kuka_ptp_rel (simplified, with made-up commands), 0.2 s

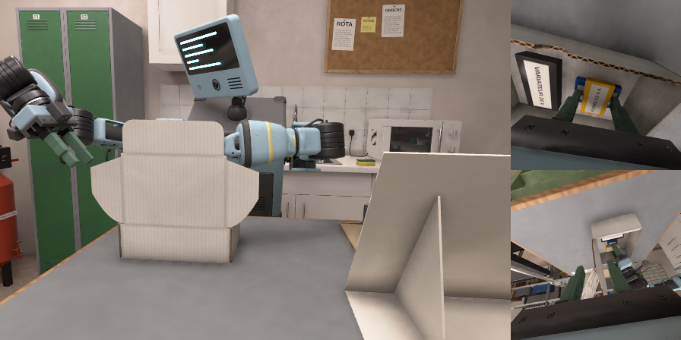R joints 135 42 -80 56 127 -95 -65, 627 -272 213, 2 65 -76, -100 2 -1, 41. L joints 131 7 -95 83 -93 84 -104, 556 -25 31, 20 0 -98, 0 100 0, 53. Torso joints 329. Base. Camera 1279 123 300, -99 -5 -15, -5 100 2

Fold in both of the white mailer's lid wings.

R: PTP_REL {A1 -0.14, A2 0.21, A3 0.00, A4 0.37, A5 0.01, A6 0.17, A7 0.06}
L: PTP_REL {A1 3.28, A2 -0.06, A3 1.03, A4 -0.71, A5 3.15, A6 1.83, A7 -0.96}
SET_torso({t1 1.2})
